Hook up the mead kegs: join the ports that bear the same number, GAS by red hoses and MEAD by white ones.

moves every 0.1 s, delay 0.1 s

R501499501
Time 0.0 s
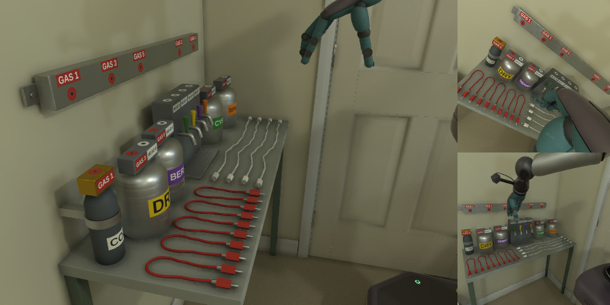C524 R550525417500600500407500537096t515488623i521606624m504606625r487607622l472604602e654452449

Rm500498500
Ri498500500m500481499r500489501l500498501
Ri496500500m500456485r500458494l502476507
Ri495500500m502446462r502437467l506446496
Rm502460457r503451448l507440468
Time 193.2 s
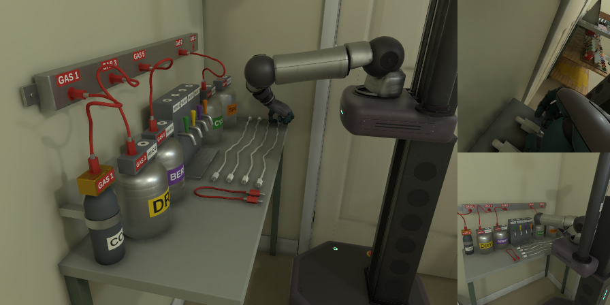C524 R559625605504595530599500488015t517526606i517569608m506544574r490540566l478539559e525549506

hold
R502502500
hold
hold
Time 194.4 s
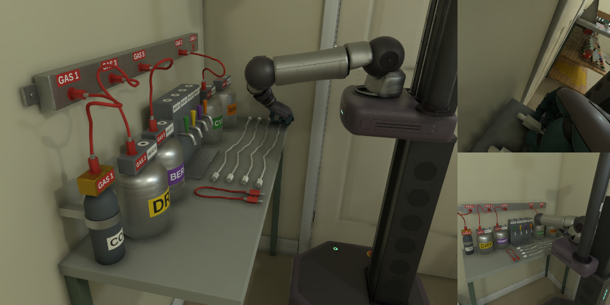C524 R560626604504595530599500486007t518530606i518561608m506543574r490540566l478539559e525550507

Rt500508496i501493495
Rt500504498i500496498m500500497r500500497l501501497
Rt500503499i500496500m500500497r500500497
Rm500500497r500500497l501500498
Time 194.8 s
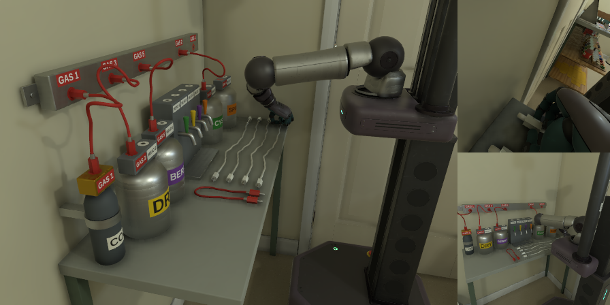C524 R560627604504595530599500486005t518532605i518560606m506544571r490540563l479540557e525550507

Rm500500497r500500497l500500498
Rm500500497l500500498
Rm500500497r500501497l500500498
hold
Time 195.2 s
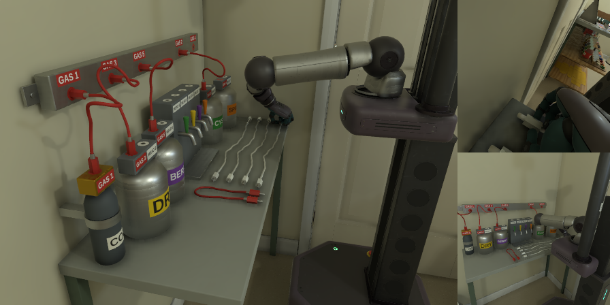C524 R560626604504595530599500486005t518532606i518560608m506544567r490540560l479540554e525550507

R501498500m500501497r500501498l500501498
R501493500
R501485500
R501475500i501495498r499501499l500501499
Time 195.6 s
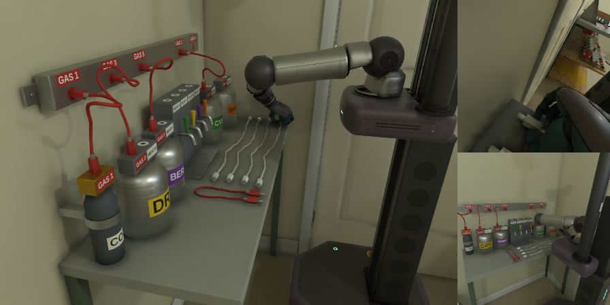C524 R560626604504595530599500486005t518532606i518560608m506545563r490541557l478541552e525549507

R501471500
R501472500
R501479500
R500487500
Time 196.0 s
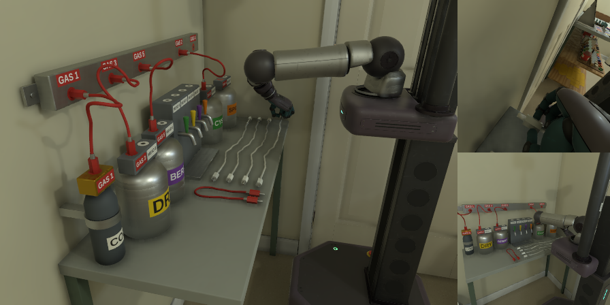C524 R560618604504595530599500486005t518532606i518560608m506545563r490542556l478542551e524545506

hold
hold
hold
hold
R498496494500504504500
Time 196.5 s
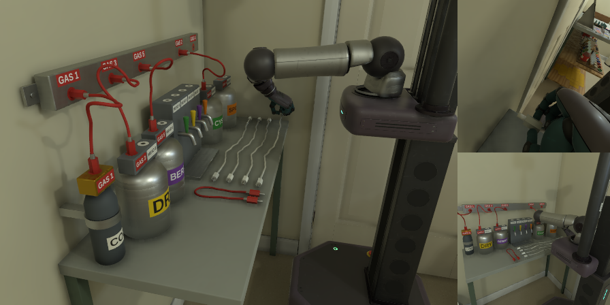C524 R560615604504595530599500486005t518532606i518560608m506545563r490542556l478542551e524543505

R495492487499508508500t501506497i501493497r500501500
R491488479499513513500t501508495i501490495
R488485474499516516500i502491495
R486484471498518518500t501510495i502489495
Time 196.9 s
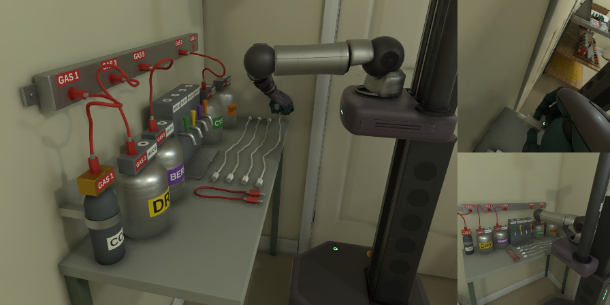C524 R558614602500595530598506480004t518533606i518560607m506545563r490543556l478542551e524539504

R486483470498518518500
R486483469498518519500i502490496
R486483469498518519500
R485483471498519519500
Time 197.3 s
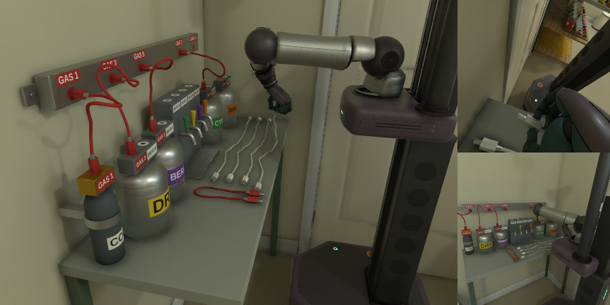C524 R553609593488595530589524462004t518533606i518559607m506545563r490543556l478542551e524528501

R484483474498519519500e506468490
R482482480497518519500
R481482486497518520500
R479482493496517520500
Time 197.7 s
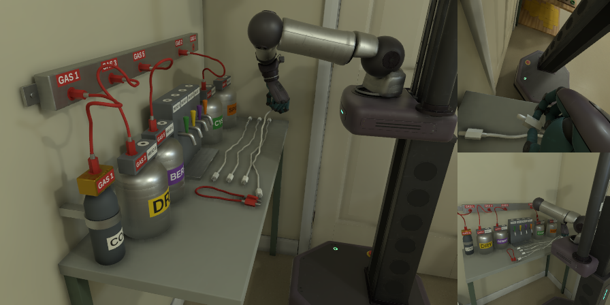C524 R547603584475591533573540445004t518533606i519559608m506545563r490543556l478542551e526518498

R478482497496517520500
R477482499496516520500
R477482499497516521500
R477482499497516521500
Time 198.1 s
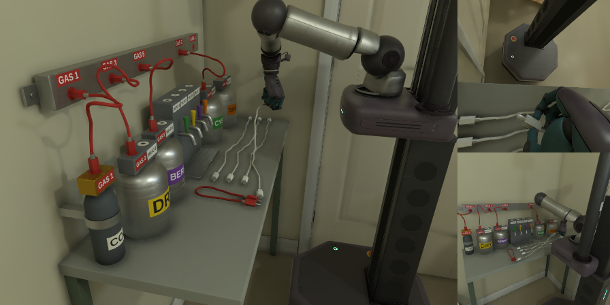C524 R540598583463586536552551432004t518533606i519559608m506545563r490543556l478542551e529508500

R477482499496517521500
R477482500496517521500
R476482501496517521500
R476480505495516521500e509481508
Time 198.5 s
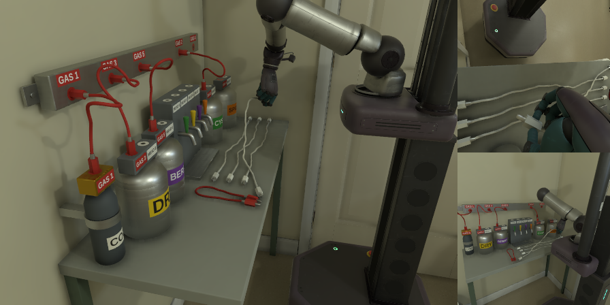C524 R532592583451577541527558423004t517533606i519559608m506545563r490543556l478542551e532500503

R475477510494515521500
R474473516493514521500
R474470521492513521500t503510495
R473468524491513522500
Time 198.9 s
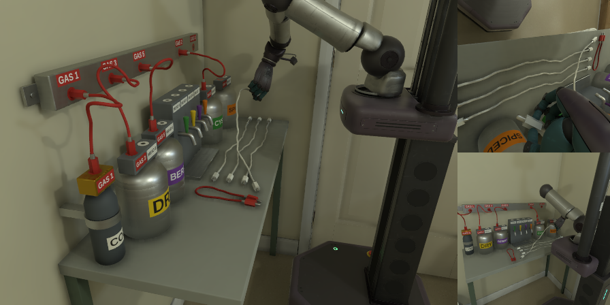C524 R524585586443568546501557418004t517533606i519559608m506545563r490543556l478542551e535494507

R473468526491512522500
R473467527491512522500
R473467527491512522500
R473467527491512522500
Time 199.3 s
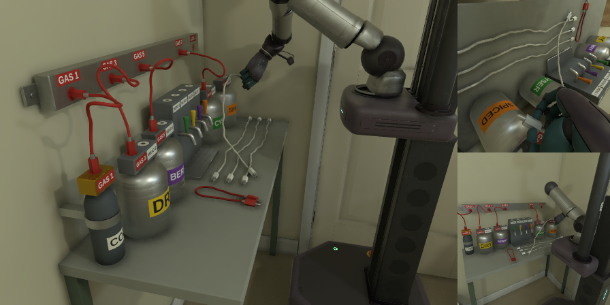C524 R515576594435558549477547415004t518533606i519559608m506545563r490543556l478542551e539489515

R473467526491513522500
R473467526491513522500
R473467526491513522500t503511494i501489495
R473468526491512522500
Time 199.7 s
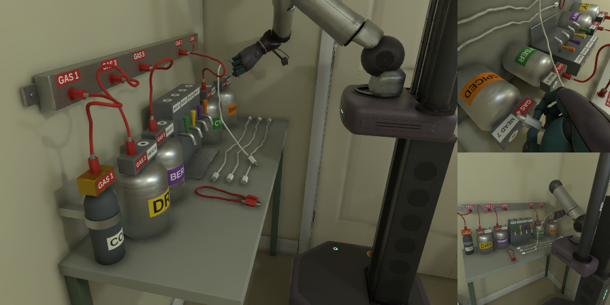C524 R506565602430547553457531415004t518533606i519559608m506545563r490543556l478542551e543486523

R474469525492512521500i501490495r500501499
R479474520493510518500
R484479515495508514500
R491487509
